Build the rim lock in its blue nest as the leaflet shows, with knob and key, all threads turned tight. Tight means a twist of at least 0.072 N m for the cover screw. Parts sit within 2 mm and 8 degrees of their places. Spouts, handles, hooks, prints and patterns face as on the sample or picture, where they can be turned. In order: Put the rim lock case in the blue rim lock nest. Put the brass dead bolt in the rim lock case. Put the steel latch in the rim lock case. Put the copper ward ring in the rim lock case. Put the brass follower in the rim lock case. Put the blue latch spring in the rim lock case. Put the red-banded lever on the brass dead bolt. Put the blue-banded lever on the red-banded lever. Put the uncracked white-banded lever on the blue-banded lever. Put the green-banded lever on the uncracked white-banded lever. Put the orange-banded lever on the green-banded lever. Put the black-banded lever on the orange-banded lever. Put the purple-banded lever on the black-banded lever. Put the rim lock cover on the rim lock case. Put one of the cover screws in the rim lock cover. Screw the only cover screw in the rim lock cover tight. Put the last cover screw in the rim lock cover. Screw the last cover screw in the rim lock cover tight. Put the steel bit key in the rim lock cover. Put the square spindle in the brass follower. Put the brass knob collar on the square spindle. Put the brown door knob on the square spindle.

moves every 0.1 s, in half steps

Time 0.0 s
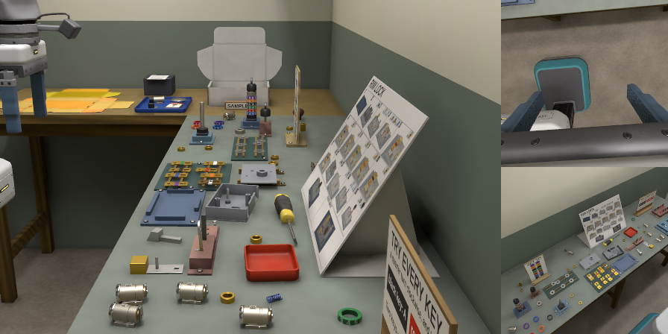C516 R409550494500600500500500400110e339456544

R500500500500500500484
R509504505500496500500
R523510515500490500500
R545522530500478500500
R568534543500466500500
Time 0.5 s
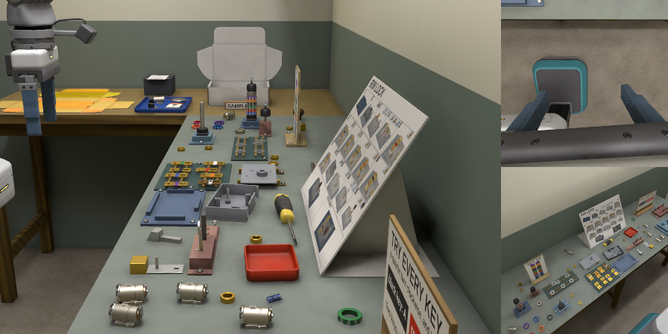C516 R416554498500600500511500401094e342456542

R587544553500458500500
R596548561500454500500
R599548564502452499500
R599548564502452499500
R600550563502452499500
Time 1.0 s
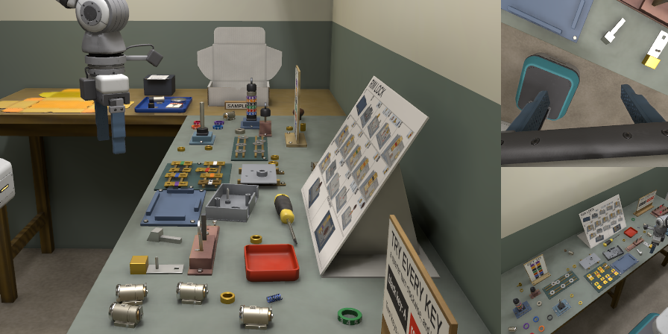C516 R441566515499600500551500414094e361461539

R600550563502452499500
R600548563500452497500
R599548564500452497500
R599548564500452500500
R600550563500452500500
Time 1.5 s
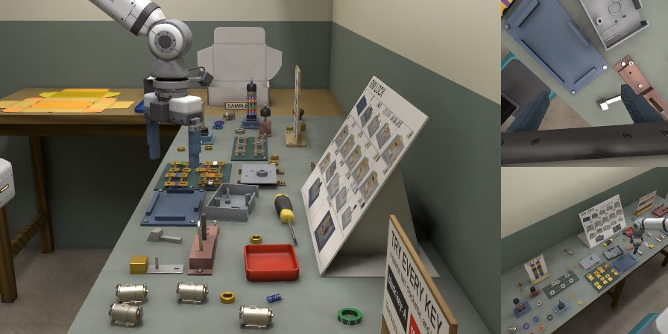C516 R467580532499600500583500444094e385472541

R599550561502452499500
R598550560502454499500
R588548555500458497500
R575546548500464497500
R552536532502474499500
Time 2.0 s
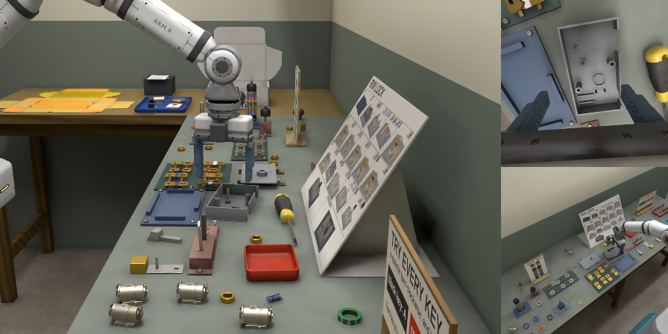C516 R489592547500600500598500479094e406488547

R532530518502486499500
R515520509500494497500
R505506503499498498500
hold
hold
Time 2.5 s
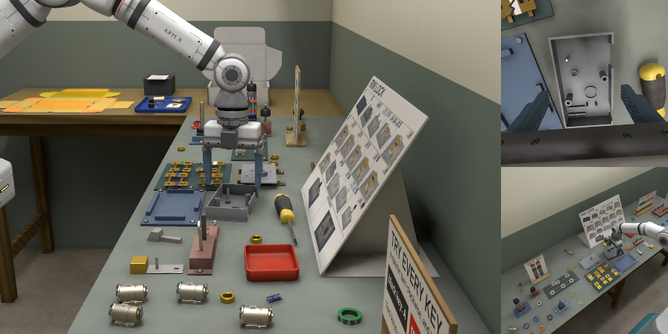C516 R492596548500600500599500483094e410493548

R499502498
R500514497
R502526496
R502536496
R500536500
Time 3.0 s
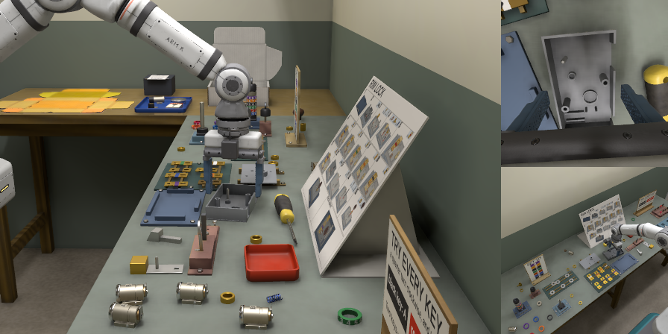C516 R493601548500600500599500483094e412495548

R498528501502500499500
R500518500
hold
R500502500
R498500501500500500460
R500500500500500500460
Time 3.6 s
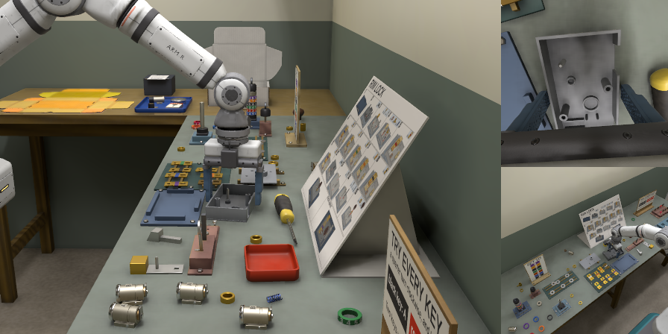C516 R492605548500600500599500483094e413497548

R500500500500500500460
R500500500500500500460
R500498500500500500460
R500498500500500500490
R500498500500500500490
R500498500500500500490
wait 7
R498496501
hold
hold
hold
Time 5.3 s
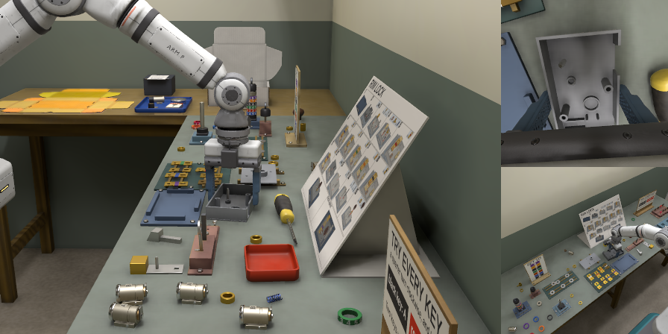C516 R492605548500600500599500483084e413497548

R499482498
R497464500
R483440498500496500500
R463426499500492500500
R431438497500488500500
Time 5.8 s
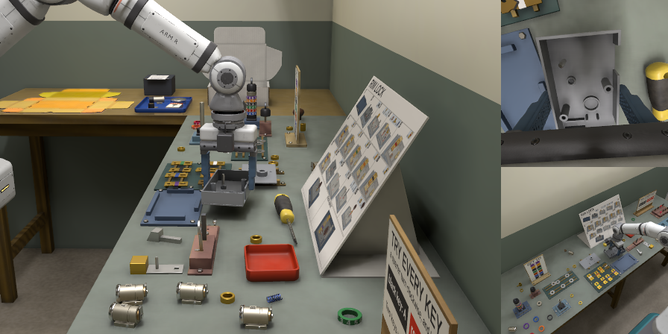C516 R489595547500600500599500486084e407490548

R409466496500484500500
R411494498500482500500
R429506498498486501500
R453514499500492503500
R476516499501496502500
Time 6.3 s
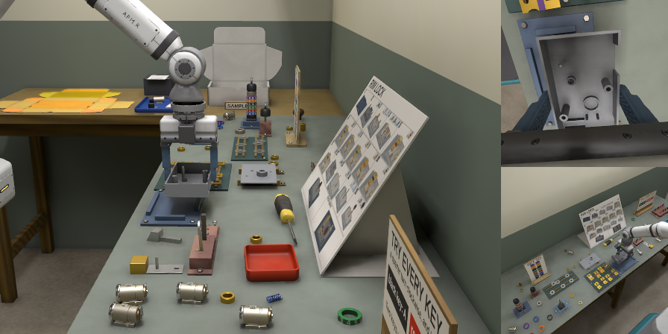C516 R470593547500600500600500498084e395478548

R492510499500498500500
hold
hold
hold
R484500500
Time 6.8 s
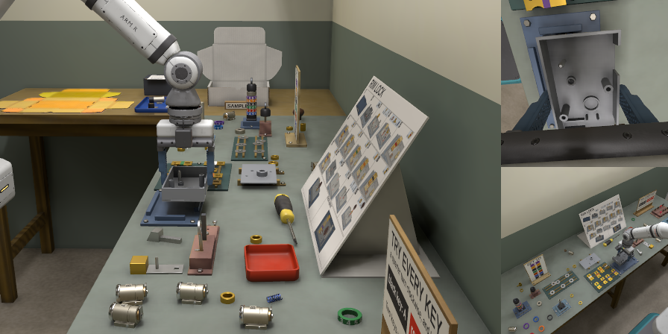C516 R469594547500600500600500499084e395478548

R470504501
R466512502
R473520501
R486522501501500502500
R494518499
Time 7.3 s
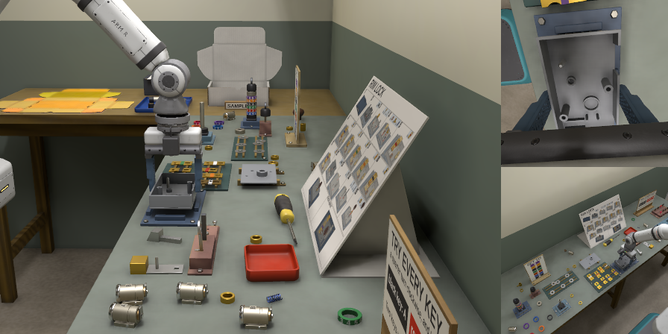C516 R462598547500600500600500499084e393477548

R499514498
R499512498
R498508501
R500508500
R500508500
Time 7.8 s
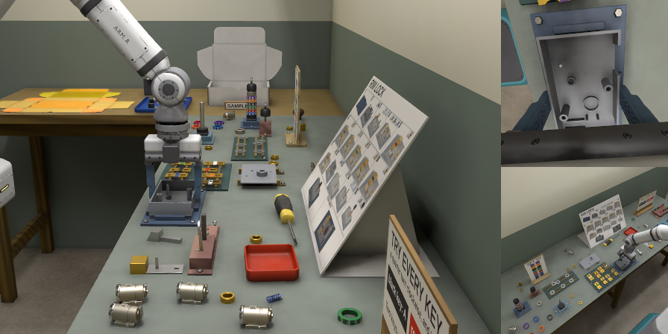C516 R462602547500600500600500499084e395479547

R500506500
hold
hold
hold
hold
R499498498500500500510
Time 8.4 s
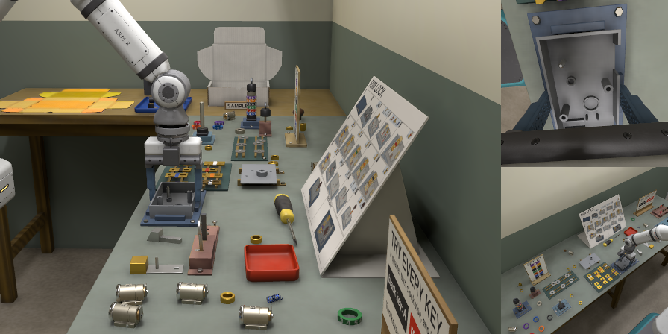C516 R462604547500600501600500499084e396479547

hold
hold
R498500501
hold
hold
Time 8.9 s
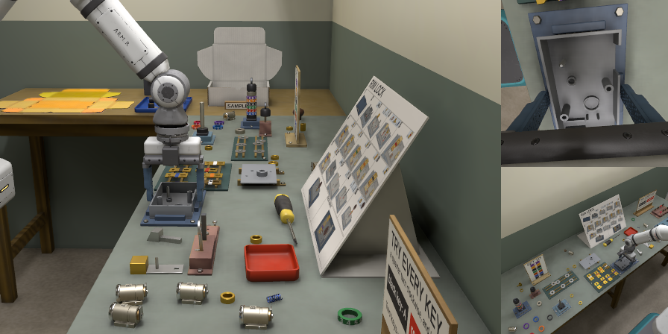C516 R462604547500600501600500499094e396479547

hold
R500482500
R501464494
R498452468
R494454435500498500460
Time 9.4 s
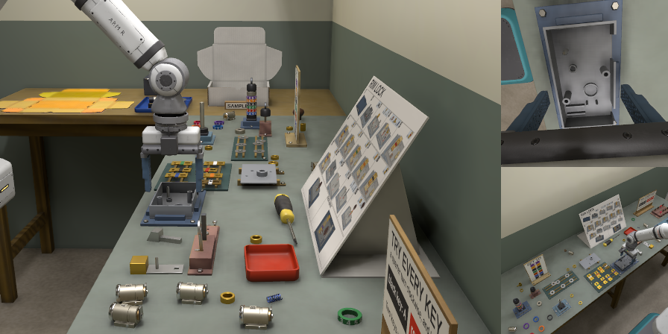C516 R462596543500600501600500499094e392476546

R491466404500498500460
R489482385500498500460
R489494375498498501460
R489498372498498501460
R488498374500498500460
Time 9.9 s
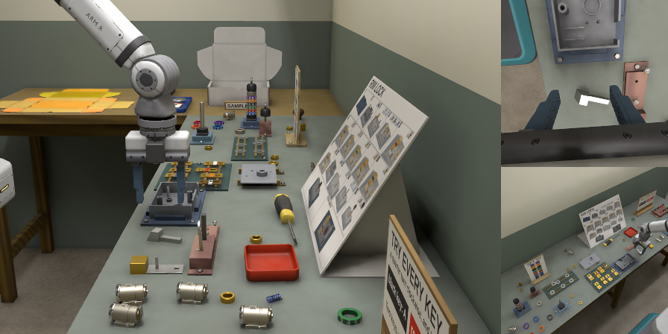C516 R459593511500600501600500501060e389475533

R489498375499498498466
R488500378497498500500
R490502387498498501500
R492506398500498500500
R493510415499498498500
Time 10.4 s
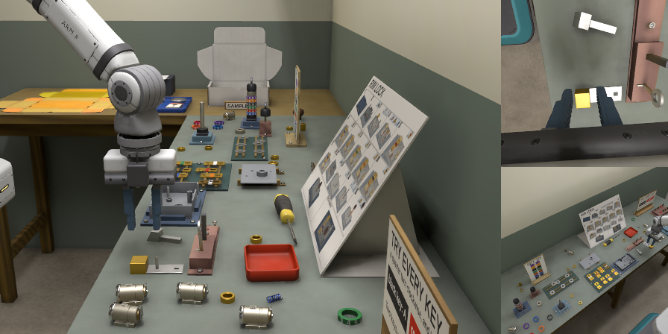C516 R457593484500600501600500503031e389480518

R495514443
R498514466
R499510486
hold
hold
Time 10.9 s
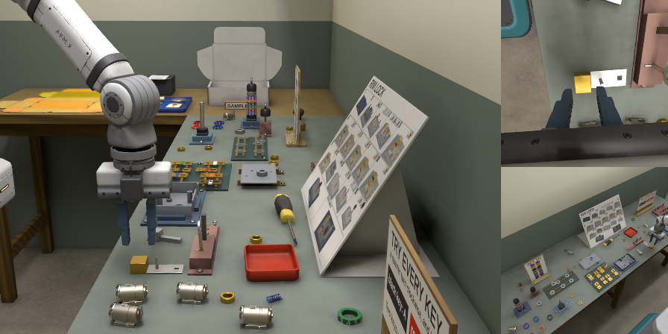C516 R456596475500600500600500504031e390483513

R500498500
R500502500
R497514500
R496530501500502503500
R496540501
R500540503500500500500
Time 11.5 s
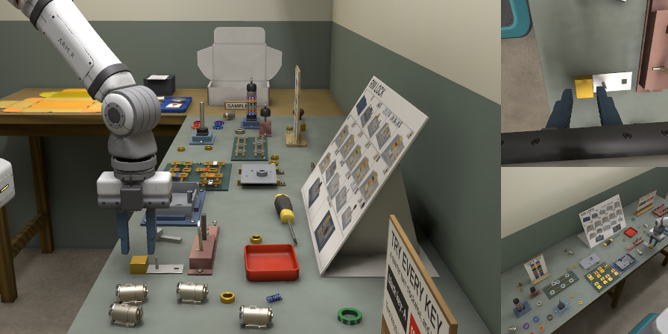C516 R456601475499600500600501503031e392485512

R500530500
R500520500
R500510500
hold
R500500500
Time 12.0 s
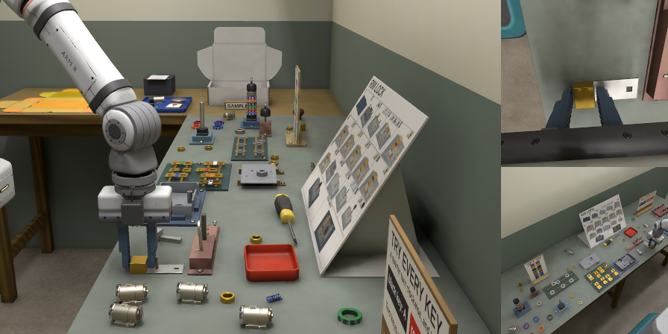C516 R456606475500600500600500503031e394487511

R500500500500500500469
hold
hold
hold
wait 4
R500480500
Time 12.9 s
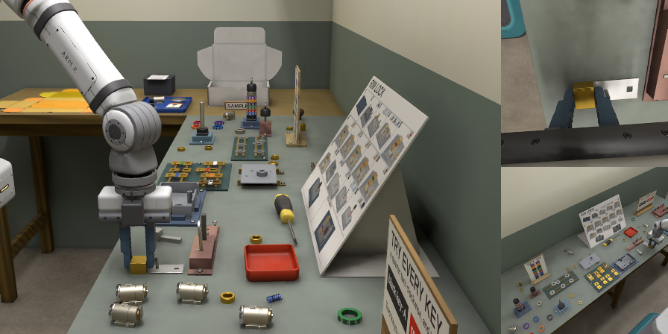C516 R456606475500600500600500503026e394487511

R498460504500504500500
R493436523500526500500
R488426549500550500500
R485444577500574500500
R483474594500592500500
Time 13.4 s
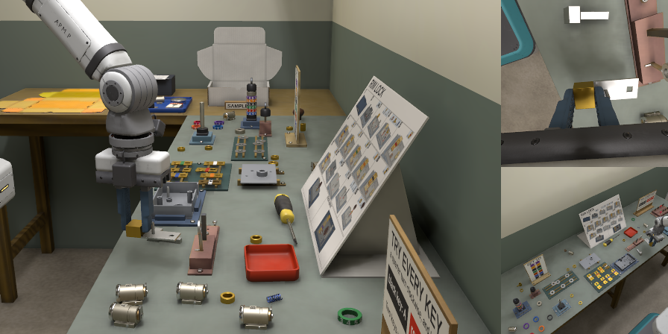C516 R453592485500600500595500470026e387478519

R494494597500602500500
R506498596500604500500
R514498594500604500500
R520498592501604502500
R525498591502604499500
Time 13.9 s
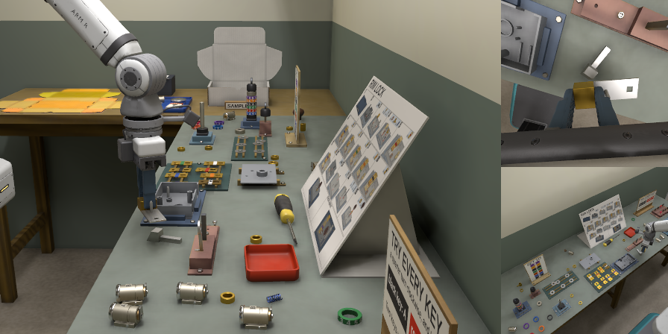C516 R454591508500600499541499409026e386474532

R528498591502606499500
R530498591500606500500
R532498590500604500500
R533498589500604500500
R532498590502604499500
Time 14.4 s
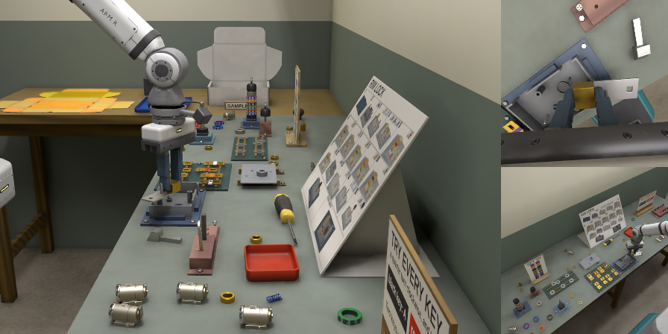C516 R463591534499600499441499419026e390475542

R533500589502604499500
R532504587500600500500
R529506577500588500500
R523510564500574500500
R513518538502548499500
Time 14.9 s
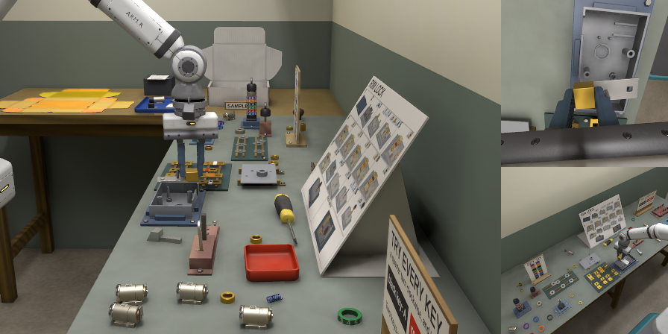C516 R471593556499600500401499490026e396479552

R507522518502524499500
R502514506500510500500
hold
hold
R499498498
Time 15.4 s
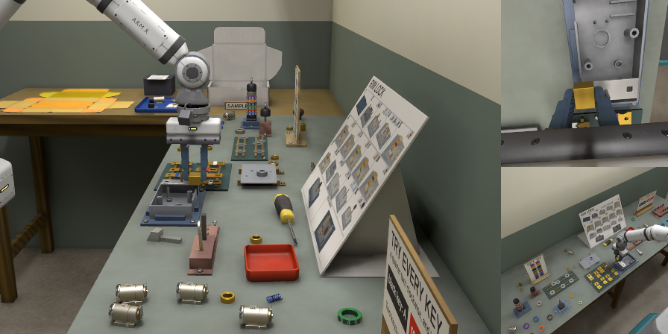C516 R472596558500600500400500501026e398481553

hold
hold
R500500500499498496500
R500502500498498494500
R500506500
R502512499
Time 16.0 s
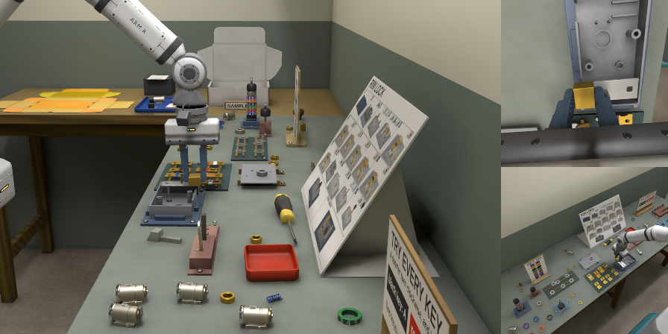C516 R472596558502600499400502500026e397480553

R500518500
R499520498
R500522500
R500524500
R498518501
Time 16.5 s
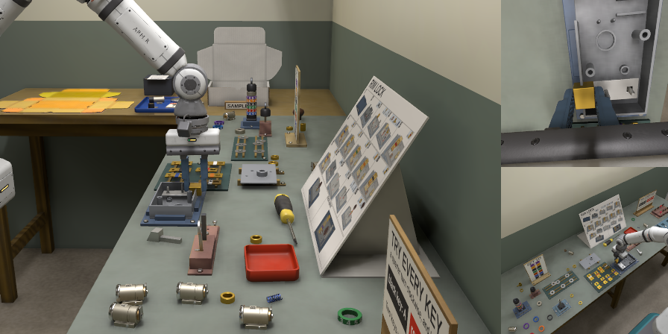C516 R472603558502600499400502500026e400483553

R497510500
hold
R500502500
hold
hold
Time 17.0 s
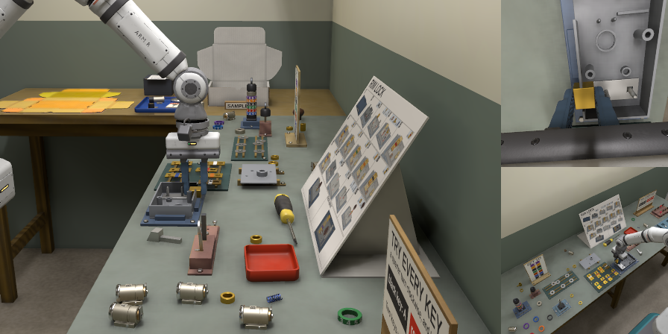C516 R472604558501600499400501500026e401484553

R502500499
R502500499500500497510
R502500499500500497503
hold
hold
hold
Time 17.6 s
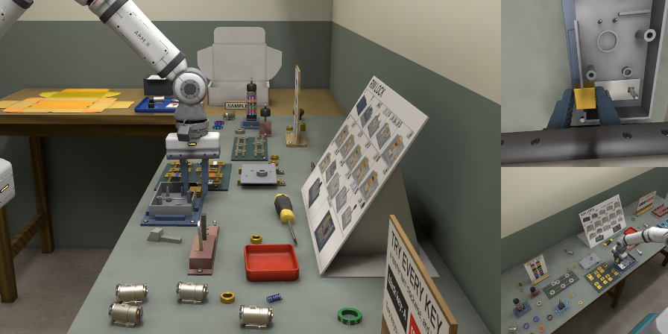C516 R472604558503600499400503500029e401483553

hold
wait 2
R500482500
R497466497500498500500
R491454479500484500500
R482452453498466501500
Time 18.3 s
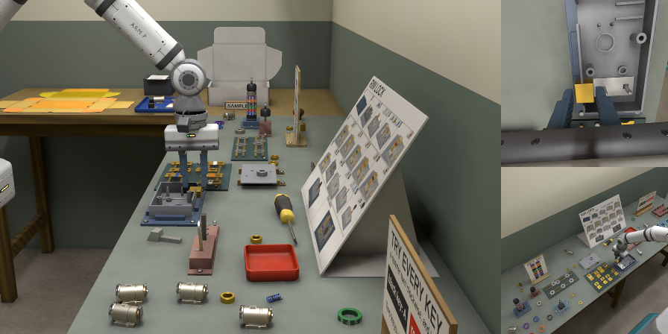C516 R472599557503600499400503498029e397480552

R473464422500444503500
R465478400500428503500
R459490389500420503500
R459496389498418501500
R460500391498418501500
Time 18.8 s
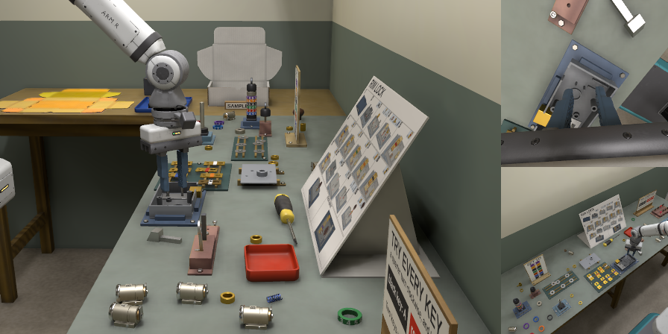C516 R463593534501600500418501443029e390475540

R463502394498422501500
R467504408498432501500
R474508426498446501500
R484514451498462501500
R490516472498478501500
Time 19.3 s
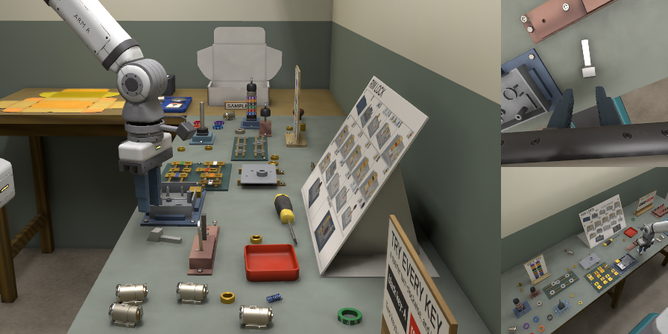C516 R455594510501600500464501407029e387475530

R496510488
R497502497500498500500
hold
hold
R498516501
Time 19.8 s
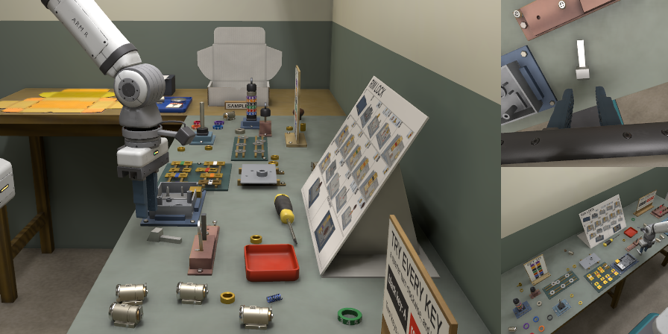C516 R454596507500600500471500404029e388475529

R498530501
R498540501500502500500
R501540502
R501530502
R500520500
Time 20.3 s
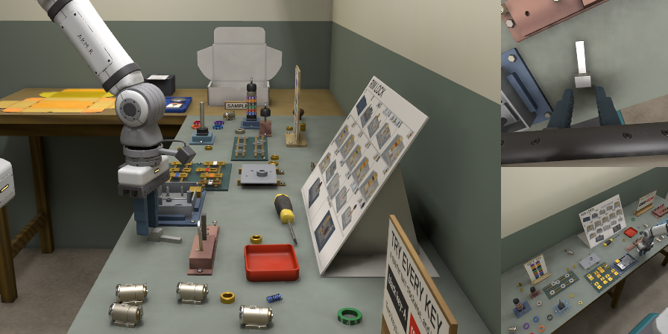C516 R454605508500600500470500405029e392479528

hold
hold
R500500500
R500500500500500500471
hold
R500500500
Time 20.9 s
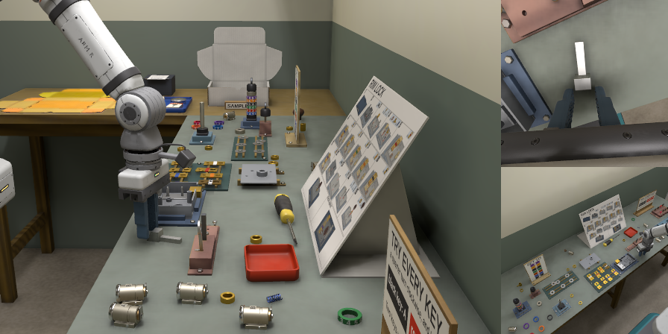C516 R454606507500600500470500405023e393479528

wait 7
R500502500
hold
hold
R500484500
R496464495500502500500
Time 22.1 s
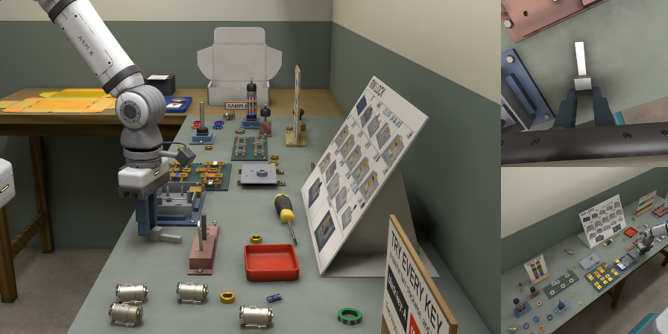C516 R454604507500600500470500405019e392479528

R477440475500518500500
R456432448500534500500
R436448421500550500500
R424472407500562500500
R419488401500566500500
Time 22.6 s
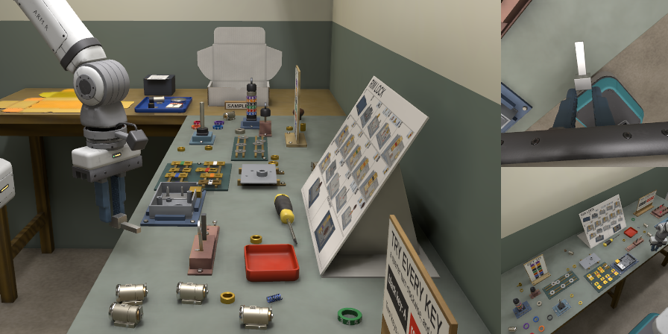C516 R442592492501600500439501421019e379471524

R415494399498566501500
R417498398498566501500
R418500399500568500500
R418500399500568500500
R419498401498564501500
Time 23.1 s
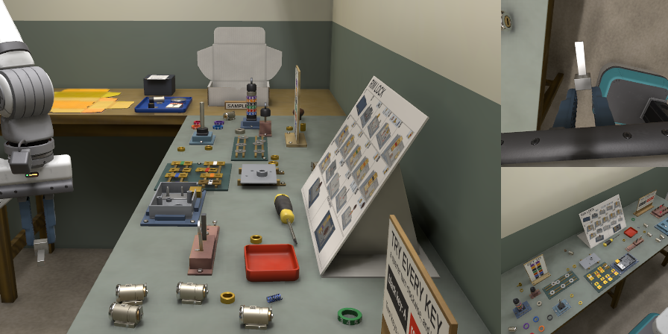C516 R418591463501600500403501476019e369470513

R428498412500556503500
R441500427498548501500
R458500449498534501500
R474498467500522500500
R487498484500510500500
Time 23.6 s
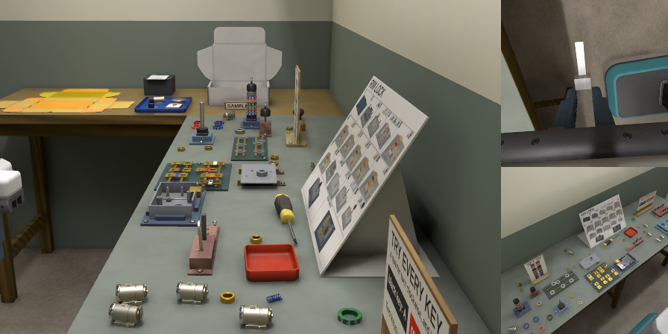C516 R406591448501600500400501510019e364472505

hold
R500500500498500501500
hold
hold
B500500501
B497500508
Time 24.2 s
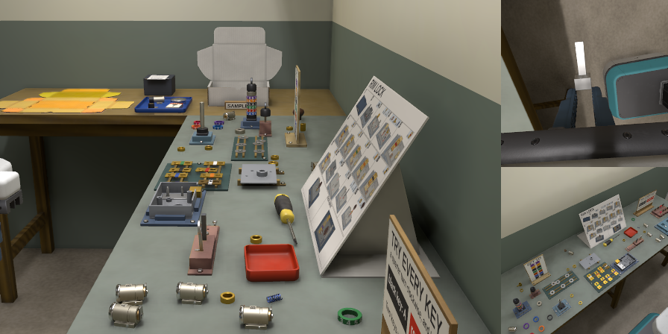C516 R406591448500600500401500510019e363472505

B492500523
B487500543
R500498500 B482500561
R503500503 B478499578
B475499591
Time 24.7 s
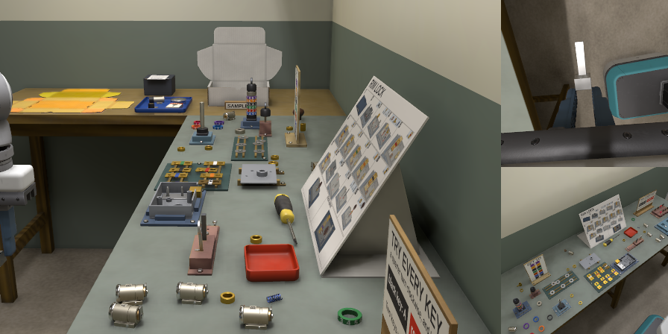C516 R409591457500600500400500500019e361472509

B475500598
R501498502 B476500600
B479500598
R501500502 B483500591
B488500574
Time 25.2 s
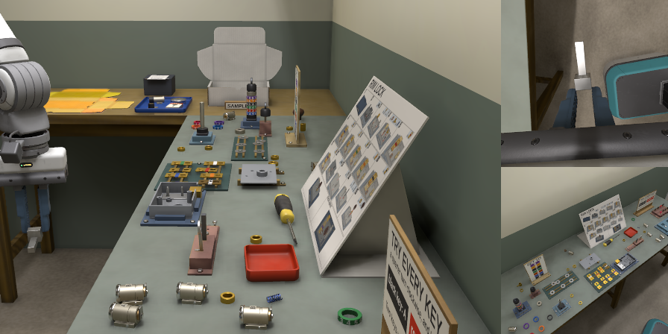C516 R415591479500600500403500478019e357472519

R500500497 B493500554
R500500497 B499500535
R500500497 B505500524
B510500521
B514500522
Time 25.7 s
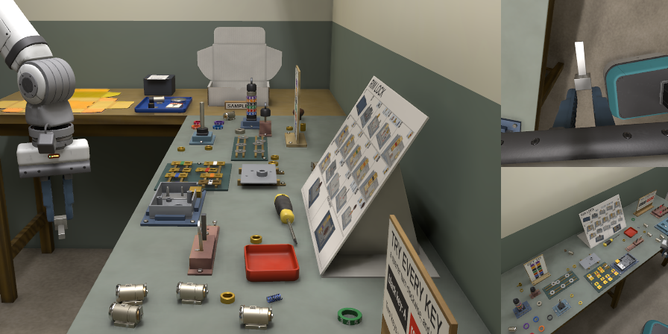C516 R420591489500600500405500469019e359472525

B519500525
B524500530
B529501535
B534501539
B539501544
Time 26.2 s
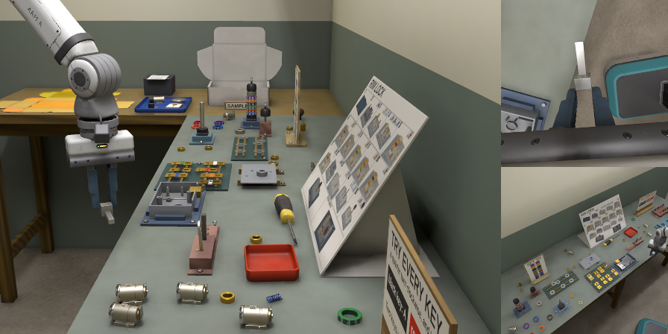C516 R435591505500600500408500461019e373472537

B542502549
B545502555
B548503557
B551504561
B554505563
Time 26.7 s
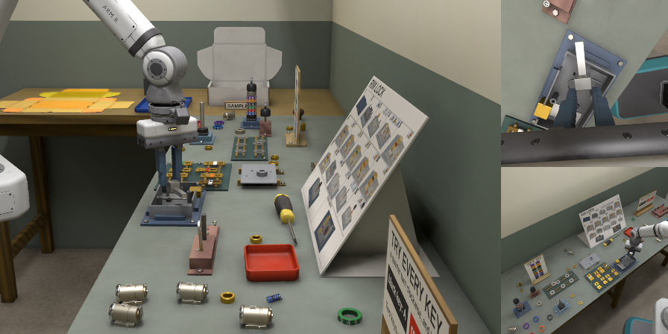C516 R464591541500600500416500446019e395472560

B555506564
B555507564
B555508562
B556509558
B556510554
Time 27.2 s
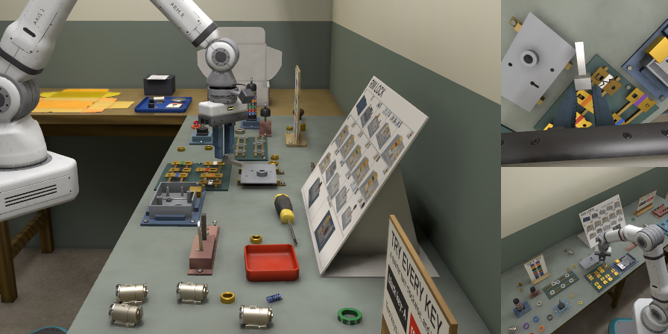C516 R486591585500600500428500431019e417472594

B556510552
B555511549
B553511547
B550512544
B547513541
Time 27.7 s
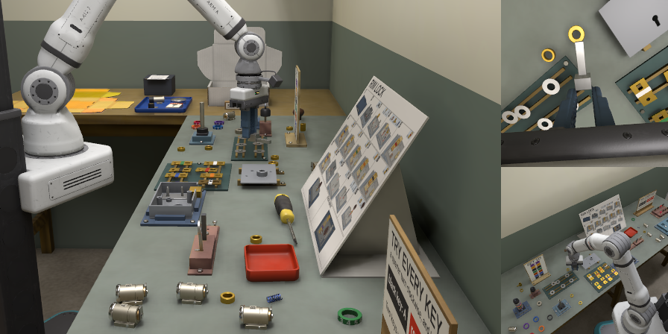C516 R502591640500600500444500417019e432472629

B544513537
B540513535
B536514531
B531515527
B526515522
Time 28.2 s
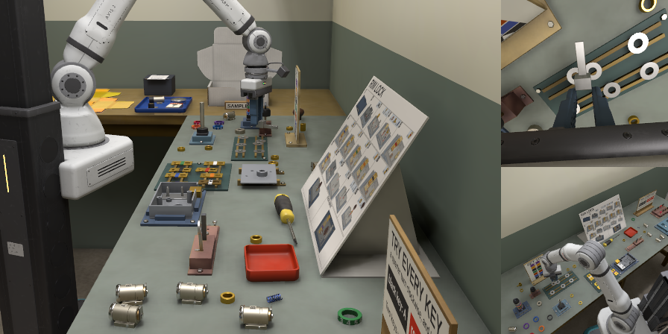C516 R507591677500600500456500410019e439472657

B520516516
R500498497 B515516510
B510517503
R499500498 B505518496
hold
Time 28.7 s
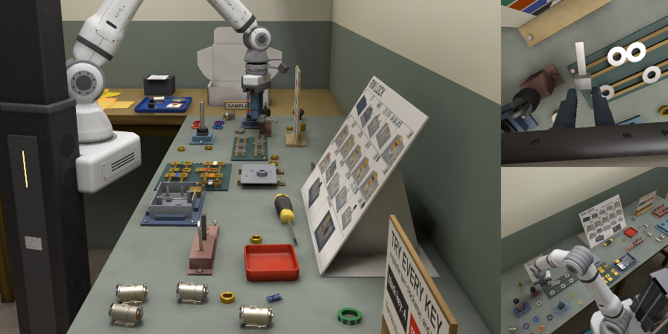C516 R507591693500600500462500408019e440472669

hold
hold
hold
R496498483500508500500 B500500500
R490498459500520500500
